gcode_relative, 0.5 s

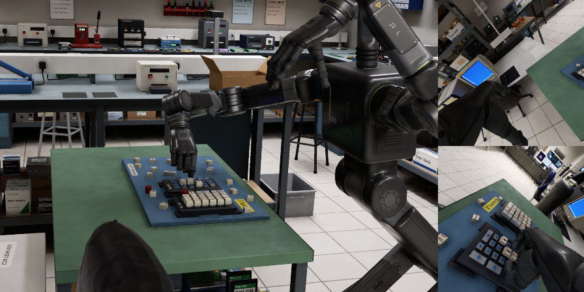R 519 -85 54, 0 -3 -100, -1 100 -3, 14, tips 18 26 106, 17 68 108, 7 44 69, -10 41 60, -22 41 54. L 419 443 412, 0 0 -100, -100 0 0, 96, tips 15 12 123, 21 -106 124, 4 -106 125, -13 -107 122, -28 -104 102. Base. Camera 909 1575 589, -27 -93 -25, -96 27 4

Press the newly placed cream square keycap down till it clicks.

T1 G91 G1 X1.4 Y-10.2 Z-20.3 A-1.7 B0.0 C0.0 S14.4
T1 M100 (thumb) -0.9 0.1 0.0
T1 M100 (middle) 0.0 -1.0 1.8
T1 M100 (ring) 0.1 0.0 1.6
T1 M100 (little) -0.7 0.2 1.0
